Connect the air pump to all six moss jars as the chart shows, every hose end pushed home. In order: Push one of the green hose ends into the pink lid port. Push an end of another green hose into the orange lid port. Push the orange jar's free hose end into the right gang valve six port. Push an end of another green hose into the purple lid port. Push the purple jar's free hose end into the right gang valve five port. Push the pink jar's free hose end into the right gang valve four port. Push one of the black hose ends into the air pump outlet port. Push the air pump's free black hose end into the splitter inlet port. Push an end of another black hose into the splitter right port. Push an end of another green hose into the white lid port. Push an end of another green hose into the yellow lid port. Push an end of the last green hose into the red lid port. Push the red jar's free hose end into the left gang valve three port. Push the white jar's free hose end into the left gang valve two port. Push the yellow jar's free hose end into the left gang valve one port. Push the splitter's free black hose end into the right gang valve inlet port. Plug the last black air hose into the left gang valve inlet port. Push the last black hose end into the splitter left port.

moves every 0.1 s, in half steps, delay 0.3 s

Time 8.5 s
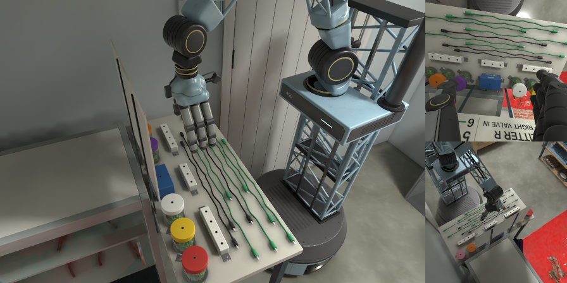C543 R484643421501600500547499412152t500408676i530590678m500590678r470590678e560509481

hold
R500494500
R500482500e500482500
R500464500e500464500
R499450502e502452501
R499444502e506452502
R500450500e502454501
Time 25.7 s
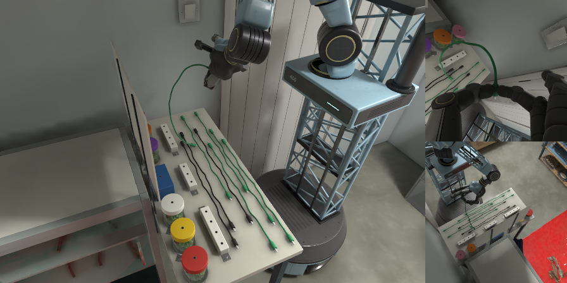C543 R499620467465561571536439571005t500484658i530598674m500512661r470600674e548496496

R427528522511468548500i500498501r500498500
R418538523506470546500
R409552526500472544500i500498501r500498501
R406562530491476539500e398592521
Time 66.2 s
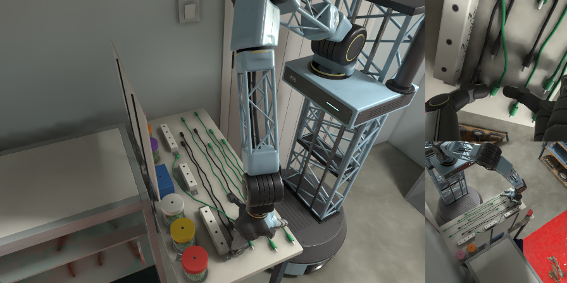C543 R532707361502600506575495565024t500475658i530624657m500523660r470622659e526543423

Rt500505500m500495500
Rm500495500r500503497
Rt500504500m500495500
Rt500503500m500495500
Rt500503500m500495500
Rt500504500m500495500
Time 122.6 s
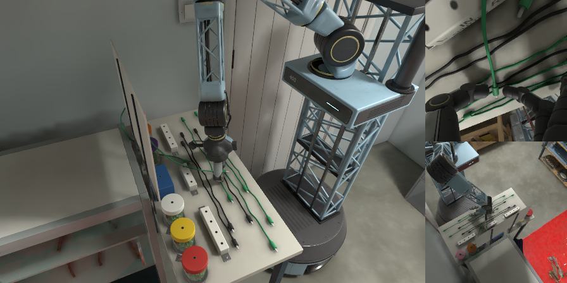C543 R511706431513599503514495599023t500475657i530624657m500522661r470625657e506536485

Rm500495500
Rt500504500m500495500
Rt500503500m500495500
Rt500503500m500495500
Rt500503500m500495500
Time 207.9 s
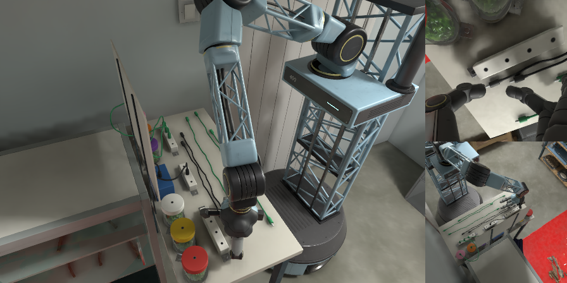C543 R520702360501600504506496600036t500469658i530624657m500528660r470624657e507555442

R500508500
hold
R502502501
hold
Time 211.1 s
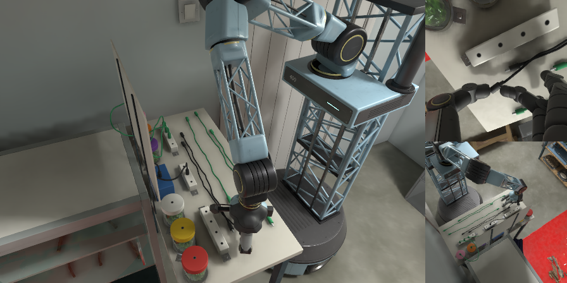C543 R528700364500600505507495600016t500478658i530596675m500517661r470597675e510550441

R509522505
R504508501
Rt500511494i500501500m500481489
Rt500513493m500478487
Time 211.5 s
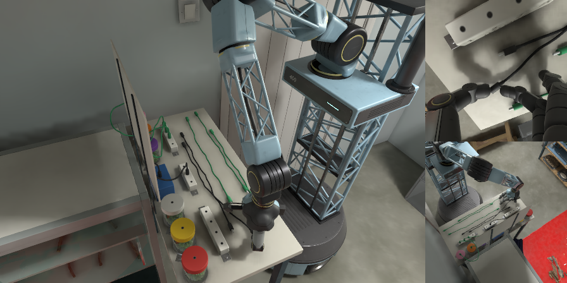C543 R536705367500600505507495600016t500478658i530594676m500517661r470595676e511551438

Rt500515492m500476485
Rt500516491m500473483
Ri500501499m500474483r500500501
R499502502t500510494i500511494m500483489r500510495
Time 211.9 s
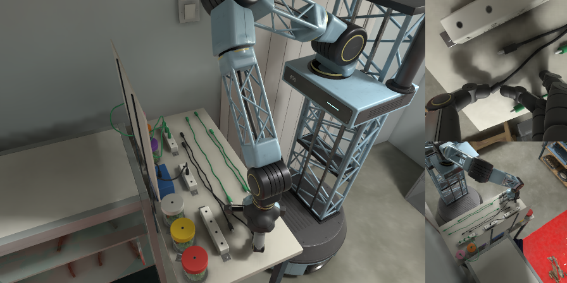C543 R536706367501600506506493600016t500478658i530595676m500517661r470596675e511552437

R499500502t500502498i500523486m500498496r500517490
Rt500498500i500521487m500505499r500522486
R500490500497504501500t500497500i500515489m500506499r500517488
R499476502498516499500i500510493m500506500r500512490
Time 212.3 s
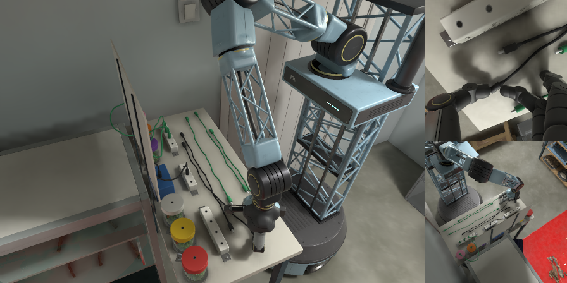C543 R536706367501600506506494600016t500478658i530597675m500517661r470599675e511552437

R499464502496528499500m500502500
R498464506497538497500i500504497r500505496
R496468505497546495500i500501499
R496476505496554494500
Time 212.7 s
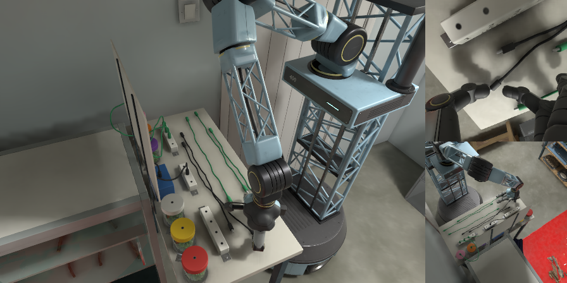C543 R536704367501600505511495599023t500476658i530621660m500523660r470620662e512549438

R497482503494558494500r500504496
R499486504494558492500i500502498
R497488503493556489500
R499492502491554491500r500504496
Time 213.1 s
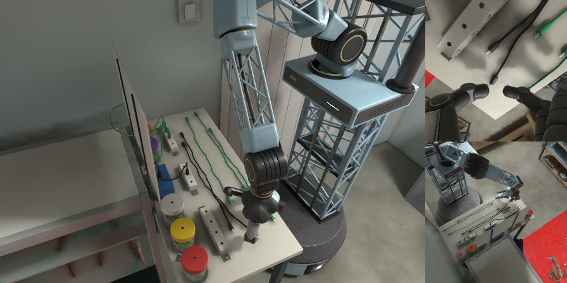C543 R536697368505600501542497591024t500475658i530623658m500523660r470622659e513543443

R501498503491550491500r500503497
R502508501490542492500i500503497
R498520499492534493500
R500530500493526496500
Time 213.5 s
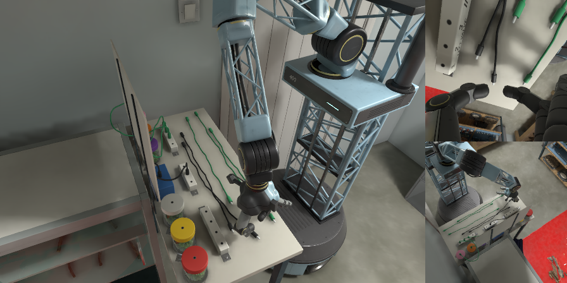C543 R536695368510599493575497566024t500475658i530623659m500523660r470621660e514539447

R502528501495518496500r500503497
R502516501
hold
Rr500503497
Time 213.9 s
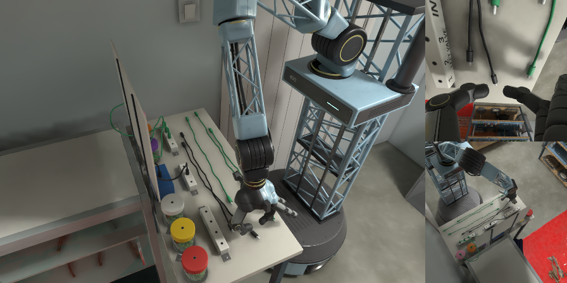C543 R536698368512598485590496544024t500475658i530623659m500523660r470620661e515538447

hold
R500504500r500503497
R498518499500498500500r500503497
R496528499500496500500r500503497
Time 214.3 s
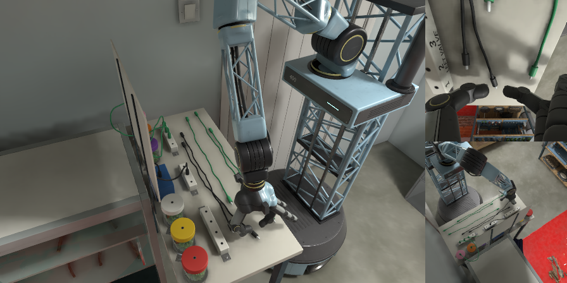C543 R536700368512598483591496541024t500475658i530622659m500523660r470619662e515538446

R496528499500494500500
R498522499
R500514500
R501508498r500506495
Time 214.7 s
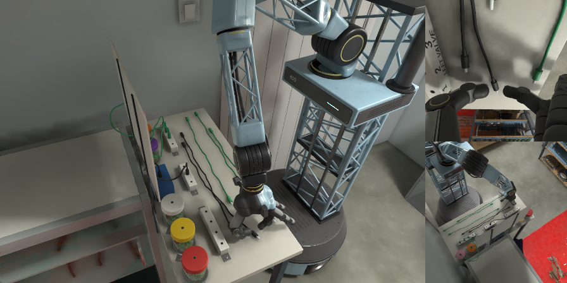C543 R535704368513598483590496543024t500475658i530622659m500523660r470616664e514541444

hold
hold
Rr500505496
Rr500505496
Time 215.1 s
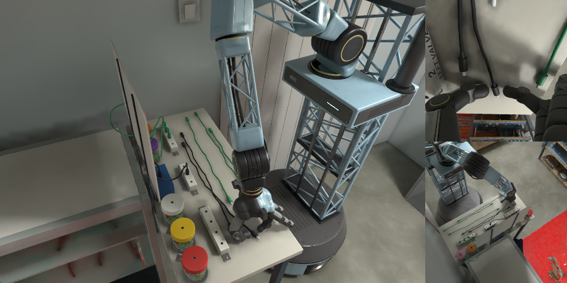C543 R535707368513598484590495544024t500475658i530622659m500523660r470617664e513544443

Rt500503500i500502498m500497500r500506495
Rt500505500m500495500
Rt500505500m500495500
Rt500504500m500495500
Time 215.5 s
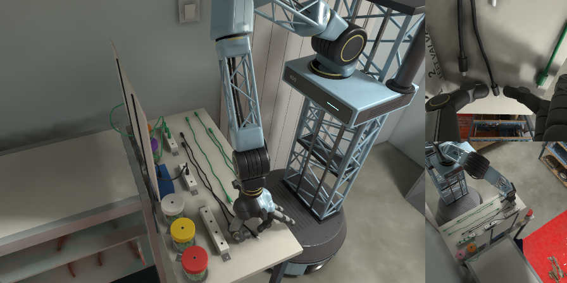C543 R535707368513598484590496544024t500475658i530622659m500523660r470622660e513544443

Rt500503500m500495500
Rt500503500m500495500
Rt500504500m500495500
Rt500504500m500495500
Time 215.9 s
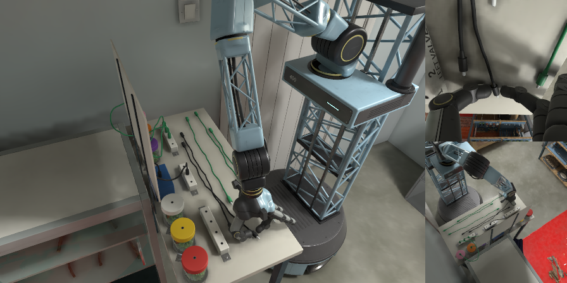C543 R535707368513598484590496544014t500480658i530621660m500517660r470623658e513543443

Rt500501498m500497498
Rt500507495i500500499m500487492r500498501
Rt500512491i500497503m500478484r500495505
Rt500515491i500494505m500476483r500492507
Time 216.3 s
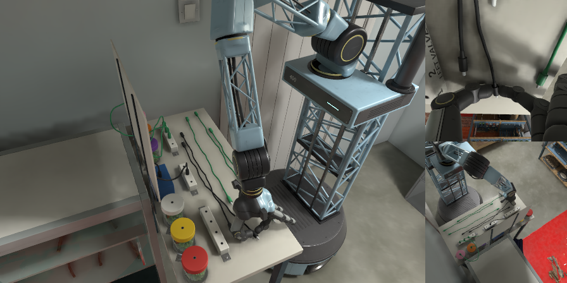C543 R535707368513598484590496544007t500483659i530621660m500513661r470623658e513543443

Rt500516491i500493505m500474483r500492506
Ri500493505r500492506
Rt500516490i500493505m500474482r500493505
Ri500492505r500494504
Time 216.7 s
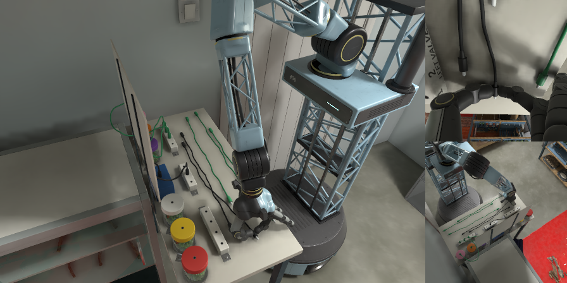C543 R535707368513598484590496544005t500483657i530617664m500512660r470616664e513543443

hold
R497492503i500492505r500497502
R494472511i500492505r500497502
R490446522500498500500i500492505e507460542
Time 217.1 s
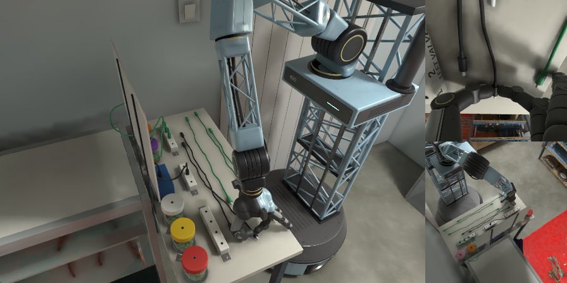C543 R536707368513598484590495544005t500483658i530614666m500512660r470608670e513544443

R487424538502498501500i500492505r500499500e508448564
R482416553504498501500i500492504
R477414568506498500500m500474481r500499500
R473416580508496501500r500496502
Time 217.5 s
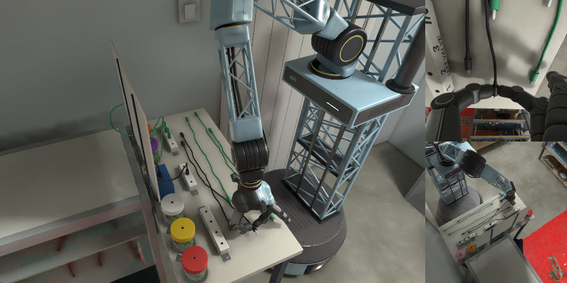C543 R534699371513598484589495544005t500483658i530605671m500512660r470605672e513540448

R471418585508496501500i500496502r500495503
R469420587509496499500
R468422589509496499500
R468424589509496499500
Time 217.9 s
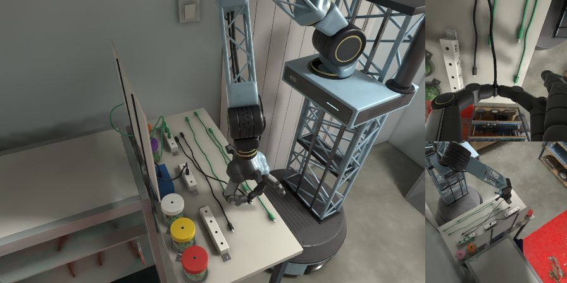C543 R529682385512599488589495546005t500483658i530598675m500512660r470602673e516527466

R470422589508496501500
R470422589508496501500
R470424589509496499500
R470424589509496499500
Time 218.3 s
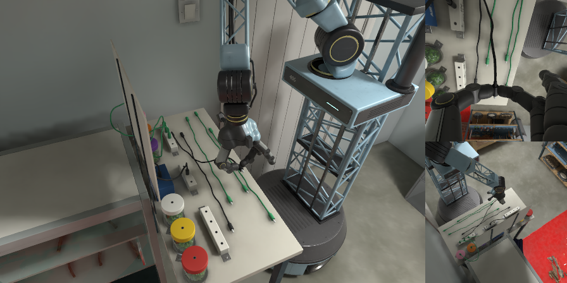C543 R523666403511599494587493548005t500483658i530595677m500512660r470599675e522516487

R468422589508496501500
R468422589508496501500
R471424587508496501500
R470428585508496501500
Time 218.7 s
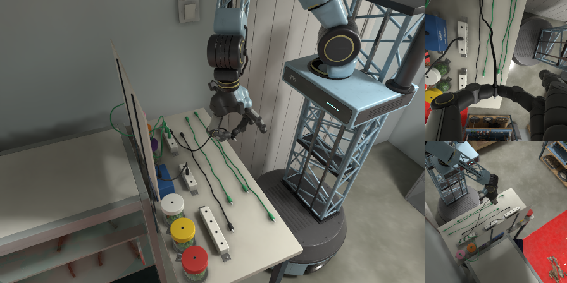C543 R516650422510599499586492551005t500483658i530595677m500512660r470599675e534506504

R472428583508496501500
R473428582509496499500
R471428581509496499500
R469430580508496501500
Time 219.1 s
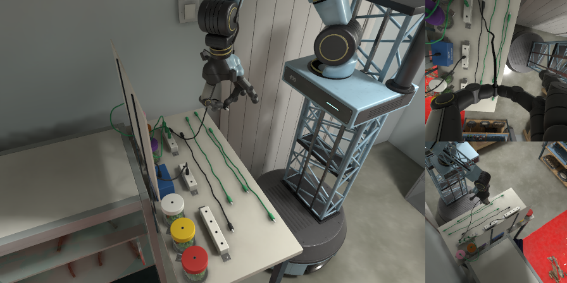C543 R510634440509600504584491553005t500483658i530595677m500512660r470599675e550498517

R471430581508496501500
R473430582508496501500
R468436582511498504500e542496533
R459446583514502509500e530502537
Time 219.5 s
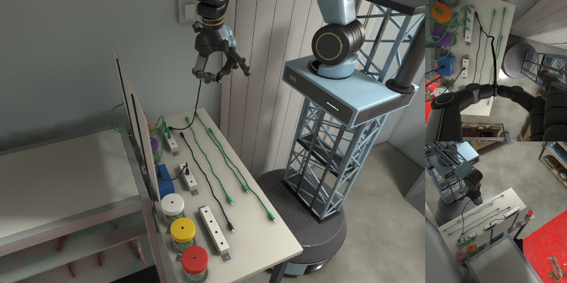C543 R504619456508599509583489555005t500483658i530595677m500512660r470599675e564492523

R462486557515506513500e499510529
R471536511515508518500e456520517
R480572472516508520500e418532511
R485580461516506522500e406538502
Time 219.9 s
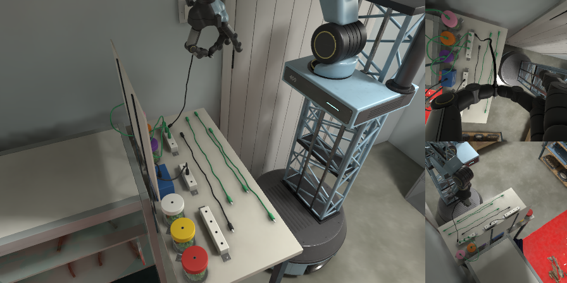C543 R497607474503599516583488554005t500483658i530595677m500512660r470599675e575491529

R489574463518500523500e403542495
R492570461518496523500e399548487
R492568460520490523500e396552478
R492566461523486527500e396556465
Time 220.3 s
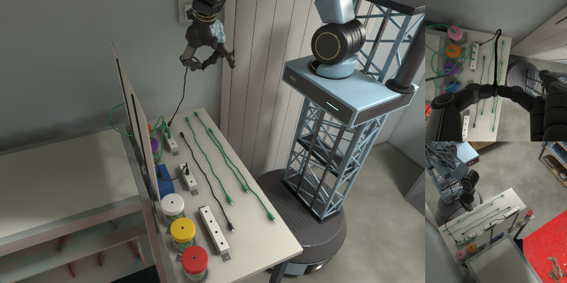C543 R493621470492596526587494549005t500483658i530595677m500512660r470599675e561497532

R493564464525482527500e393562456
R493562464524480529500e392570445
R493562464525478532500e391576434
R494560466523478531500e395584429
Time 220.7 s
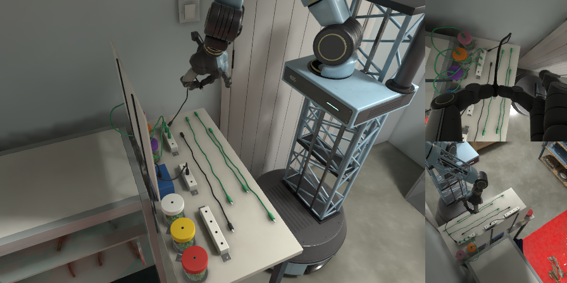C543 R491634463474588539584501555005t500483658i530595677m500511660r470599675e540507528

R494558466521478530500e403588425
R494558468519476532500e420580412
R494564466519474532500e432572393
R495566465519470532500e443572382
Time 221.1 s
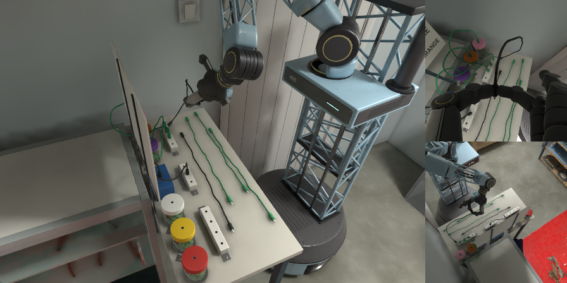C543 R489646456451573547574506567005t500483658i530595677m500511660r470599675e519522516

R495572465518464529500e448582384
R494576466516460528500e451588393
R496576469515456524500e460590404
R496574469514454522500
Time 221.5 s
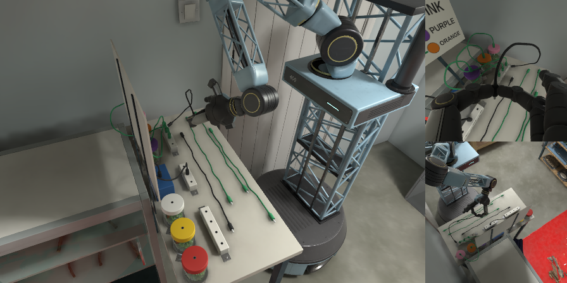C543 R487659450429554544558511581005t500483658i530595677m500511660r470599675e504538497

R496572473512452521500
R498566476508450520500t500516491m500474480
R498556480507450517500e484566454
R499544485506450513500e485550480
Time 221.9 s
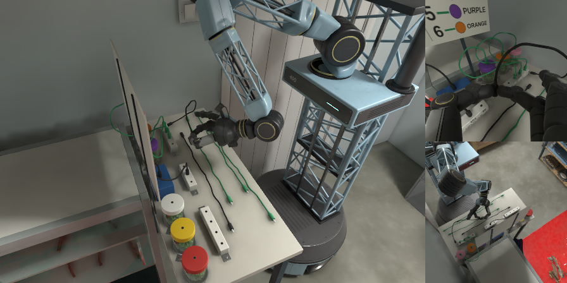C543 R485674443410537524529509595005t500483658i530595677m500511660r470599675e496555477

R497532489503450509500
R498522493501446509500
R497514495502444507500
R497508497503444505500
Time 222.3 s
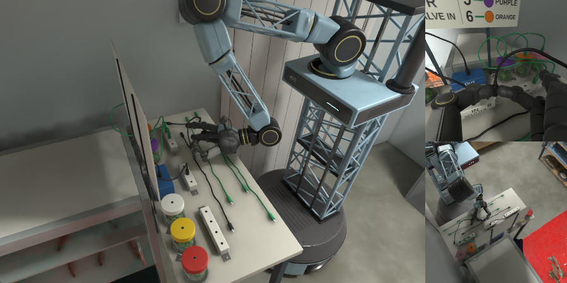C543 R484684439404526493494505600005t500484658i530595677m500512660r470599675e493568468

R491508495502448507500
R487512496499450508500
R481518494497454508500
R475524492495462509500e489524509
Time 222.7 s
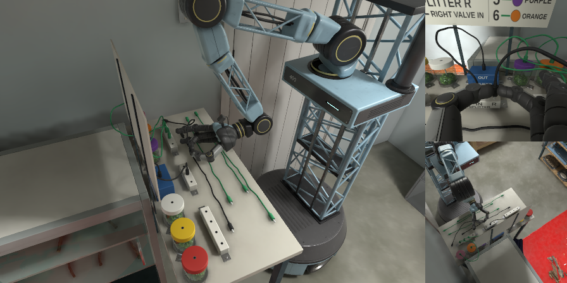C543 R483686437412521458457503590004t500484658i530595677m500512660r470599675e493568465

R472528489495470509500e484532530
R472528489493478508500e479534550
R481518494496486505500e486524548
Re494510523
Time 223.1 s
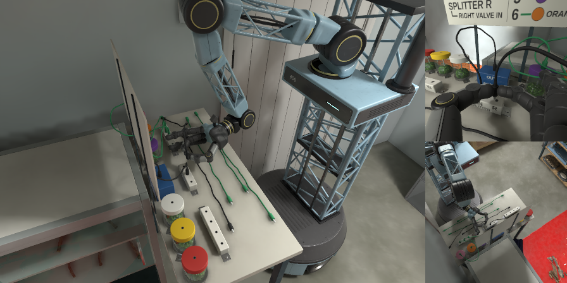C543 R479690434427514433433501574004t500484658i530595677m500512660r470599675e492571465

R500502500500498500500t500518489m500473481
hold
hold
hold
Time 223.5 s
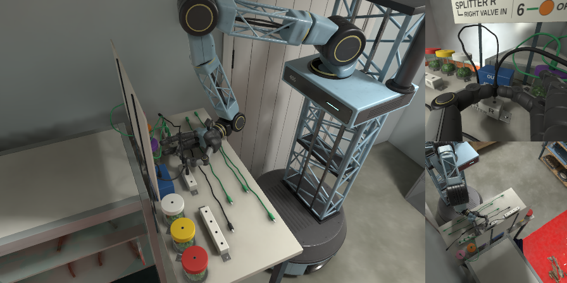C543 R476693433432510427427500568004t500484658i530595677m500512660r470599675e489576473

hold
hold
hold
hold
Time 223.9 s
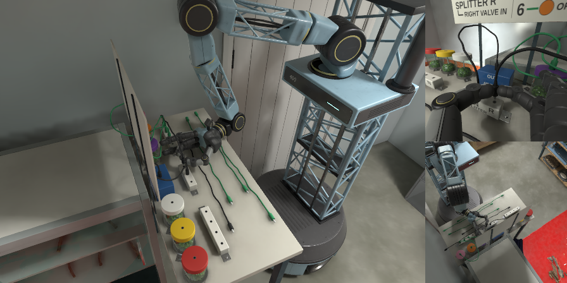C543 R476693433432510427427500568004t500484658i530595677m500512661r470599675e489576473

hold
hold
R501504498e498506512
R501508498499500502500e494512523
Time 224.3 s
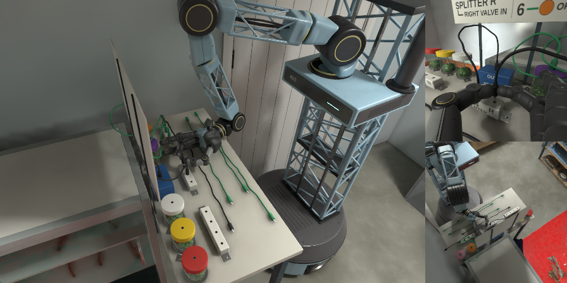C543 R476693433432510427427500568004t500484658i530595677m500512661r470599675e489576473

R500510500e492514529
R499508502e494510532
R500508500e494508530
R501510503e495512534
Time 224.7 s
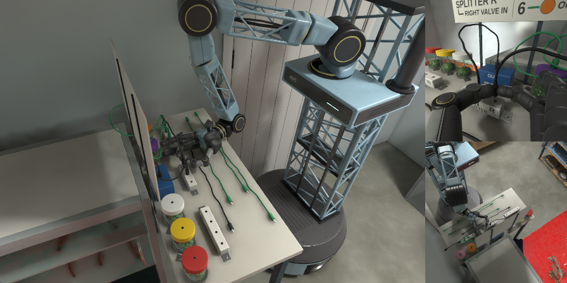C543 R476694433432509427427500568004t500484658i530595677m500512661r470599675e489577476

R502510501e495512534
R502508501e496510530
R500506500
hold
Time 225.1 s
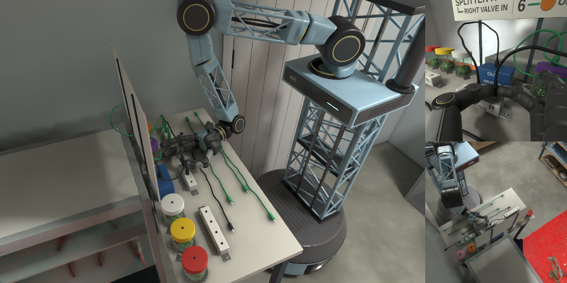C543 R476696433432509427427500568004t500484658i530595677m500512661r470599675e488579482

hold
R502506501
R502510501
R502514501
R503516503
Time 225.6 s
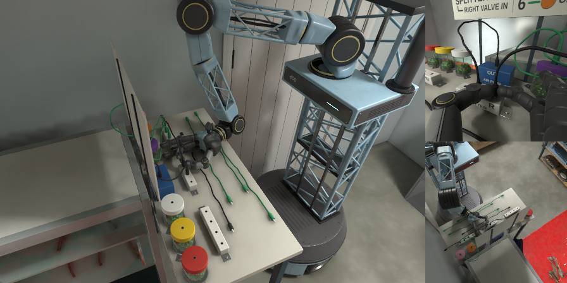C543 R476697433432509427427500568004t500484658i530595677m500512661r470599675e487580486

R503518503
R504518501
R503516503
hold
